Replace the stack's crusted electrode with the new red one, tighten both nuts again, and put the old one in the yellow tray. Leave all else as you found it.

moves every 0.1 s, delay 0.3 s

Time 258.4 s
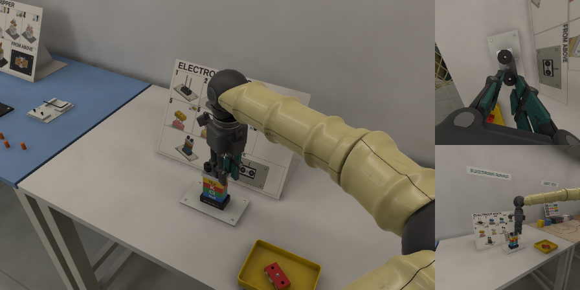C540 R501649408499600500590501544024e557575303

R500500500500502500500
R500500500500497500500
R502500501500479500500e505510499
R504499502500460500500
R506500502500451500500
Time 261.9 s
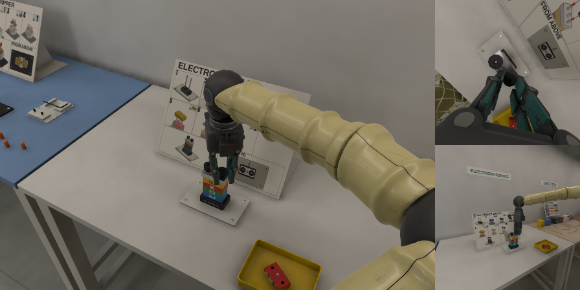C540 R500649408500600500599500512023e555571303

hold
hold
hold
hold
hold
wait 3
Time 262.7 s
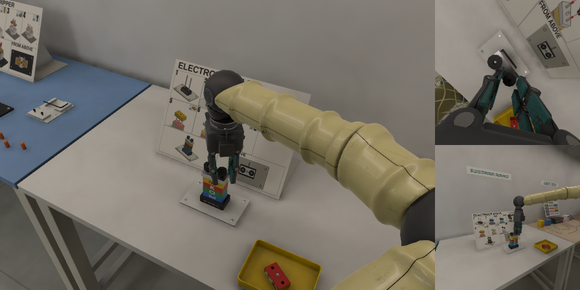C540 R500649408500600500599500510030e555571303

R499494500
R499488500500500500506e500498498
R499479499e499495497
R498474497500500500526
R494467492
R490465485500500500522
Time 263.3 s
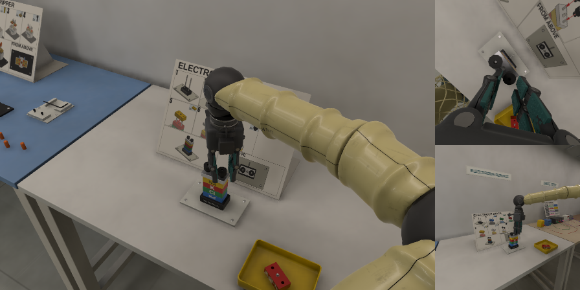C540 R500647408500600500600500509031e555570303

R489469483
R489476484
R491485488
R494490492499500500500
hold
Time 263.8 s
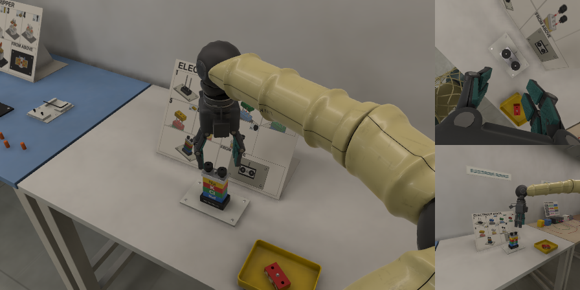C540 R497632403500600501600500509070e554563297

R499499499
hold
hold
hold
hold
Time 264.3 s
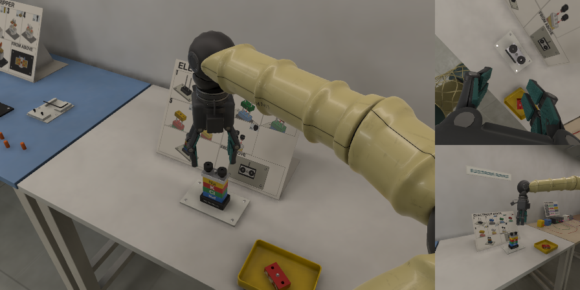C540 R494625399500600500600500509070e554560295

hold
hold
hold
hold
hold
